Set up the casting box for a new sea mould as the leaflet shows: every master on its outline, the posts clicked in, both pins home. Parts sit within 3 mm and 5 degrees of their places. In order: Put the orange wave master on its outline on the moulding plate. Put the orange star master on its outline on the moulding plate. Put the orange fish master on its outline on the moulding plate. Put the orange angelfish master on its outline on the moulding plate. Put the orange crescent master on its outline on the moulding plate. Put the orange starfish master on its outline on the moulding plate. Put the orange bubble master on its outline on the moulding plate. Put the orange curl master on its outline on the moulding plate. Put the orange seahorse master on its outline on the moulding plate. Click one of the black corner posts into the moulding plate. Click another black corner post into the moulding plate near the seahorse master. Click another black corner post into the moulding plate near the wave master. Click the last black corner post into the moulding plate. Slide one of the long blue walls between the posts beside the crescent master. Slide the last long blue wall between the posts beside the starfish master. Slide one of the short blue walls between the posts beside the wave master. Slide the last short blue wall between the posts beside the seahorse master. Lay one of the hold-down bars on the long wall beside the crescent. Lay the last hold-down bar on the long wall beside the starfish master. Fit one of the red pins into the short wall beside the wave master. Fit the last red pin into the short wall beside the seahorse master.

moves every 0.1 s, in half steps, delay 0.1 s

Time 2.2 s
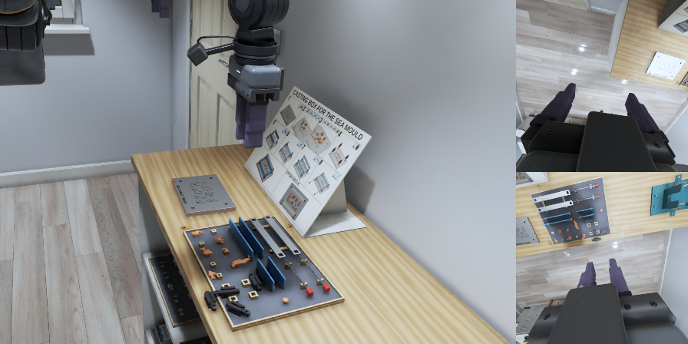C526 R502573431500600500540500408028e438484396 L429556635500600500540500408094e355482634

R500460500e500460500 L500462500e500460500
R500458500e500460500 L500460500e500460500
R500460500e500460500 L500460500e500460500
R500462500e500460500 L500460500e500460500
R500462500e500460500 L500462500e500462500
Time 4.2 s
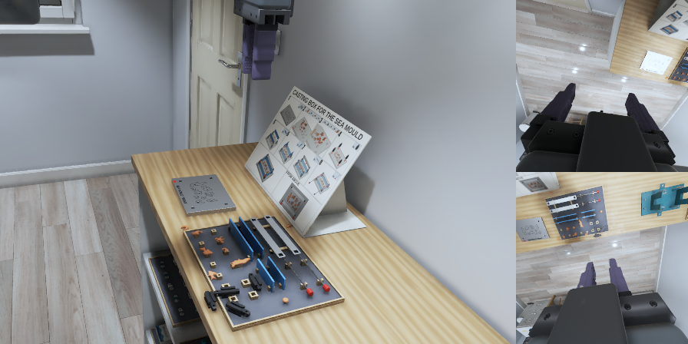C526 R506547433500600500540500408028e443458397 L433531637500600500540500408094e359457637

B544501500
B540501500
B527501500
hold
hold
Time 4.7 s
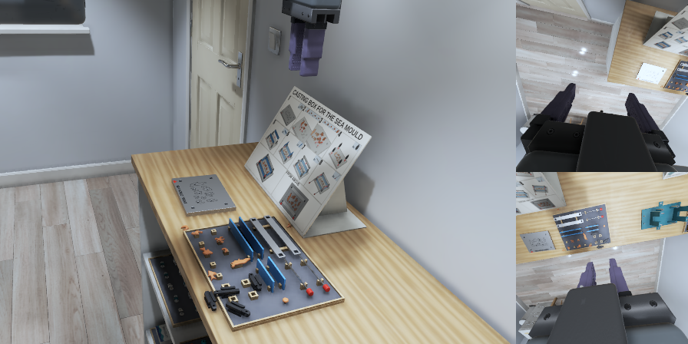C526 R522547440500600500540500408028e459458405 L449530645500600500540500408094e375457644

B500500500
hold
R504504502
R504512502502496498500
R508516503502494496500
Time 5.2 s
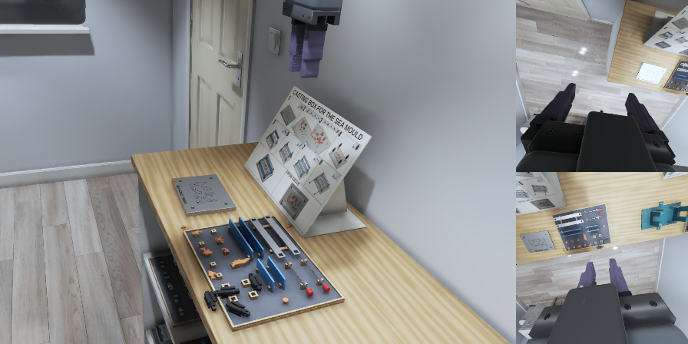C526 R522548440501600501541500409028e459459404 L449530645500600500540500408094e375457644

R512522503501494494500e507522487
R517530504503492492500e508532481
R519536506505490489500e508536481
R521542510505488487500e508540479
R523548512505486487500e510546479
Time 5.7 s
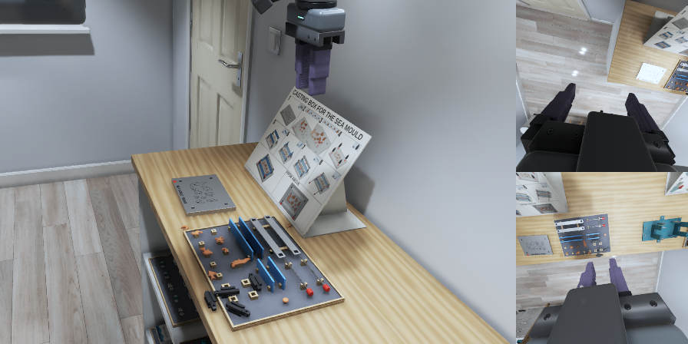C526 R527557442509600504549499413028e461467400 L449530645500600500540500408094e375457644

R525550514507488485500e510552477
R528552515506488481500e505560473
R528556519506488479500e503564474
R526558521506490479500e504572476
R526558523506492477500e499580474
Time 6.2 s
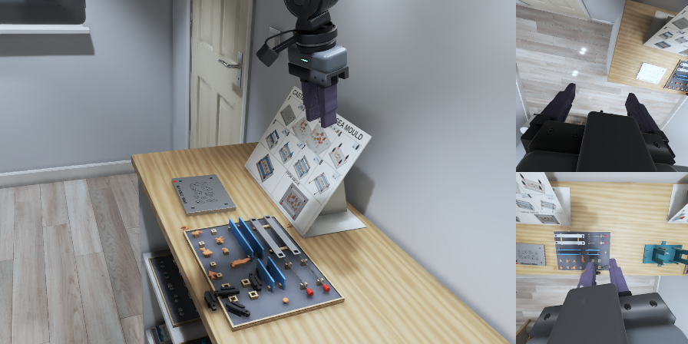C526 R535572447524596512558495419028e463484393 L449530645500600500540500408094e375457644

R526560523506494475500e496586476
R526558523505498473500e490588479
R522556520503502474500e484596480
R518554518503504474500e481600488
R514554515502508476500e473602489
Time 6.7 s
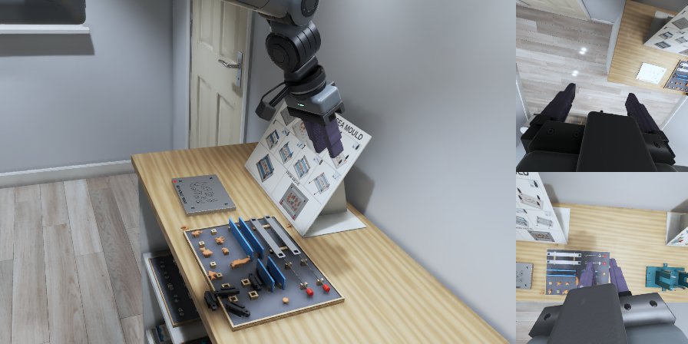C526 R541588452546587516557485419028e460509388 L449530645500600500540500408094e375456644

R511548511500512476500e467604493
R509538513500512478500e464604502
R511528513500508482500e461602508
R518514520502502482500e462598518
R523504528502500482500e462596526
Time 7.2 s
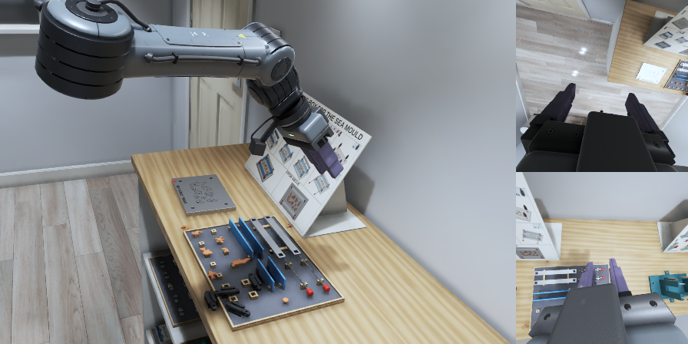C526 R545598456563576512547475415028e450537390 L449530645500600500540500408094e375457644

R523498528502498484500e465596536
R523498528503498486500e466594544
R520500524501500488500e467590552
R517504524501500490500e468586560
R514506523499500492500e468582565
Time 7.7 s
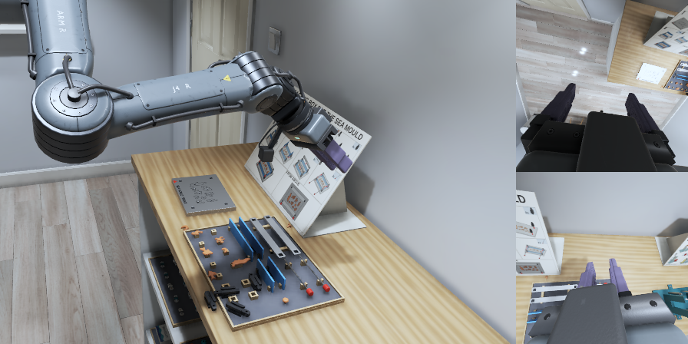C526 R550598463572568514544471415028e441562403 L449530645500600500540500408094e375457644

R510510517498502496500e469574569
R505516510496506498500e469566573
R495528494492510503500e465560574
R482538478489512511500e461554572
R468550465486514518500e459546572
